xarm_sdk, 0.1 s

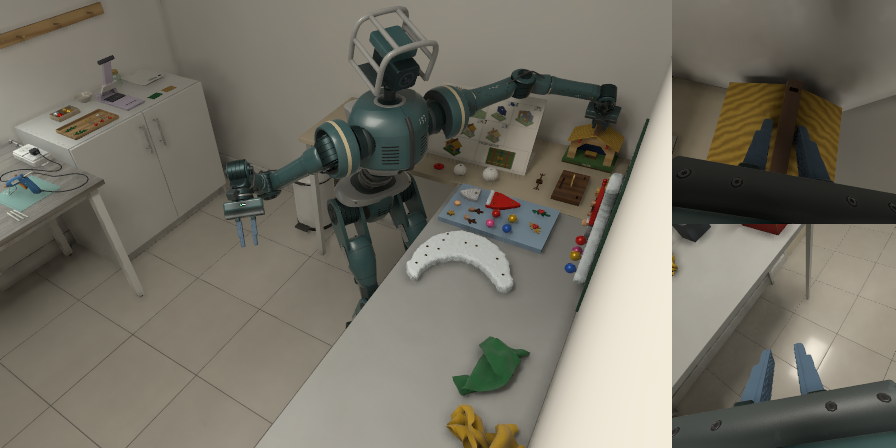R 166 -572 228, 63 -22 -74, -34 -94 0, 25. L 197 871 160, -25 47 -85, 89 47 0, 28. Base. Camera 1233 -809 1148, -69 34 -64, 48 87 -6
right.set_servo_cartesian([165.9, -571.6, 228.0, -179.8, -42.0, -19.7])
right.set_gripper_position(195)
left.set_servo_cartesian([197.3, 871.1, 159.9, -179.9, -32.1, 117.7])
left.set_gripper_position(213)
base.move(0.0, 0.0, 0.0)

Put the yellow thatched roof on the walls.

right.set_servo_cartesian([165.9, -571.6, 228.1, -179.8, -42.0, -19.7])
left.set_servo_cartesian([197.4, 871.2, 160.0, -179.9, -32.3, 117.6])
left.set_gripper_position(259)
base.move(-0.2, -0.1, 0.0)
